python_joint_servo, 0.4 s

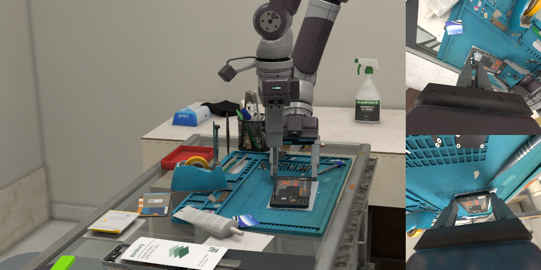R joints -20 43 57 61 76 37 -148, 402 74 25, -8 60 -80, -99 -14 0, 74. L joints 5 21 35 100 0 23 -165, 410 219 141, 0 0 -100, 35 -94 0, 14. Torso joints 919. Base. Camera 121 1414 486, 33 -91 -26, -94 -33 -3
right.servo_j([-0.347, 0.747, 0.993, 1.063, 1.326, 0.652, -2.582])
right.gripper.move(0.074)
left.servo_j([0.088, 0.370, 0.615, 1.747, 0.009, 0.408, -2.885])
left.gripper.move(0.014)
torso.move(0.919)
base.move(0.000, 0.000, 0.000)

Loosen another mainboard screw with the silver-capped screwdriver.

right.servo_j([-0.347, 0.747, 0.993, 1.063, 1.326, 0.653, -2.582])
right.gripper.move(0.068)
left.servo_j([0.093, 0.382, 0.618, 1.740, 0.011, 0.401, -2.697])
left.gripper.move(0.000)
